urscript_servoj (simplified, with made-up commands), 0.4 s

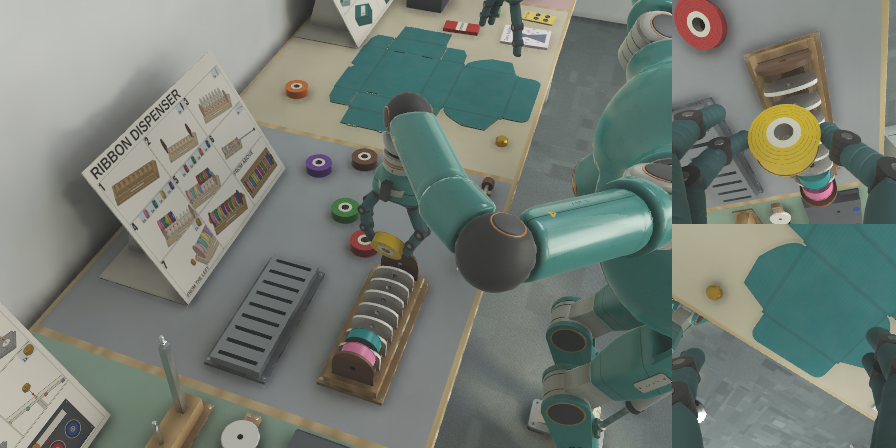R joints 126 114 -85 120 111 -96 89, 379 -401 984, 0 0 -100, 57 -82 -1, 126, tips 0 -75 146, 12 74 147, -12 74 147. L joints 117 81 -78 117 99 -92 40, 462 250 924, 3 10 -99, -92 38 1, 62, tips 0 35 145, 12 -54 146, -12 -33 147. Torso joints 383. Base. Camera 284 1079 1750, 23 -69 -68, -95 -31 -1
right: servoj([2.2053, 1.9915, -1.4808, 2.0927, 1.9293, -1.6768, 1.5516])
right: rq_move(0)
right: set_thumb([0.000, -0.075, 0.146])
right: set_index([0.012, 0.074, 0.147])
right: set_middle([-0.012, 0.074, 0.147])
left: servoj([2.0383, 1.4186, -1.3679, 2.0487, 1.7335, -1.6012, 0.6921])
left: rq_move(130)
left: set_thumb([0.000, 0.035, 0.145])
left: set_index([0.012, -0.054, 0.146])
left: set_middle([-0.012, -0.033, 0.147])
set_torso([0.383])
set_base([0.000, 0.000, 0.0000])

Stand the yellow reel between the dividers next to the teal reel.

right: servoj([2.2036, 1.9904, -1.4823, 2.0931, 1.9280, -1.6752, 1.5517])
left: servoj([2.0215, 1.4970, -1.4568, 2.0932, 1.5076, -1.7662, 0.7604])
left: rq_move(159)
left: set_thumb([0.000, 0.026, 0.143])
left: set_index([0.012, -0.055, 0.147])
left: set_middle([-0.012, -0.018, 0.144])
